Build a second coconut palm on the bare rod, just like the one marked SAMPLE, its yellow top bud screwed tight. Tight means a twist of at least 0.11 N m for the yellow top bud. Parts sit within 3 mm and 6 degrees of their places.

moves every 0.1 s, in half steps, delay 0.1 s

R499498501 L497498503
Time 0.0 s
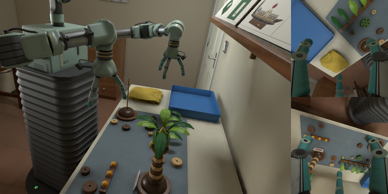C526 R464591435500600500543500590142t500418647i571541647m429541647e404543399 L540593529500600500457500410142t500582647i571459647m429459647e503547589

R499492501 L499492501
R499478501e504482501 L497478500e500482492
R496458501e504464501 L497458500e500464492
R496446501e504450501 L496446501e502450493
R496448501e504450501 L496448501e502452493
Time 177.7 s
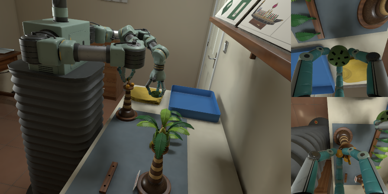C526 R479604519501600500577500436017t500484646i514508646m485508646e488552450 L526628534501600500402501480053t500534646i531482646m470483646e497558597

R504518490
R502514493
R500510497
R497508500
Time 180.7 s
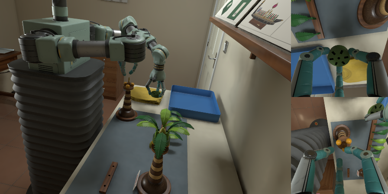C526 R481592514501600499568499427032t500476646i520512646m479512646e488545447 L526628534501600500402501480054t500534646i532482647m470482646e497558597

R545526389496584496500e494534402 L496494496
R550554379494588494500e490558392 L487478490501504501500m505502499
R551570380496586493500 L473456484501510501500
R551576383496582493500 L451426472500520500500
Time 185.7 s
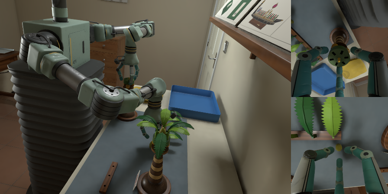C526 R520645447507599490436496423032t500476646i520512646m479512646e472579399 L484603514500600500403500524066t500541646i536480646m465480647e503543581

R497498500504500496500 L499474501
R497496497507500493500 L499454504500496500500t500504500i503498500m496498500
R496496496507500493500 L503448511499488504500t500513500i511493500m489493500
R496498496506498494500 L505460520497478508500t500516500i514492500m486492500
L517476523496462516500
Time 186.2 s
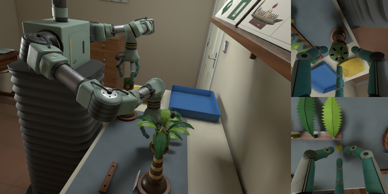C526 R520645447509599493436500423032t500476646i520512646m479512646e470580397 L485597515500600500402500521074t500546647i539478647m461478647e502539582

L531488523497446523500
L545496518500430531500e490540538
L555500513501418538500i501499500
L559504509507412544500
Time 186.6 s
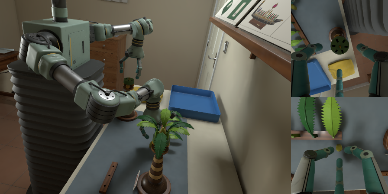C526 R520645447511599494437502422032t500476646i520512646m479512646e469581396 L489594518488599496401487492098t500558646i550472646m451472647e499542590

R497496500 L561506508512410544500
L555518505518412547500
L547532502523414547500
L530558499525422546500
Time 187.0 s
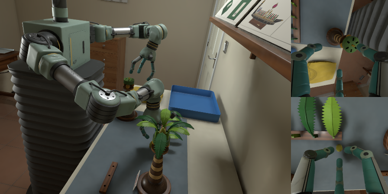C526 R520645447511599494437502422032t500476646i520512646m479512646e469580396 L500595520465593488427465441099t500558646i550471646m451471647e499549593

L511580494525432543500
L489606491524444536500
L469622488521456530500
L453630487515470521500
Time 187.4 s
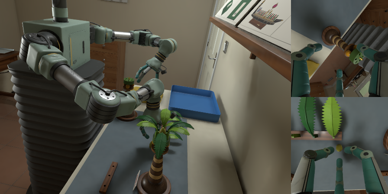C526 R520645447511599494437502422032t500476646i520512646m479512646e469580396 L503608519447583482471462412099t500558646i550471646m451471647e499561591

L446626485511480514500
L448612487507488510500
L453592489506492506500
L465566492503494503500
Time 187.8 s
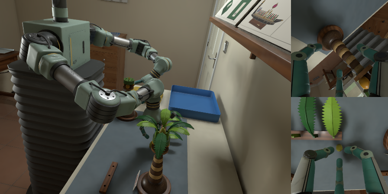C526 R519645447511599494437502422032t500476646i520512646m479512646e469580396 L495631517440577480489467406099t500558646i550471646m451471647e497576590

L476542495
L486520497
L493506498
hold
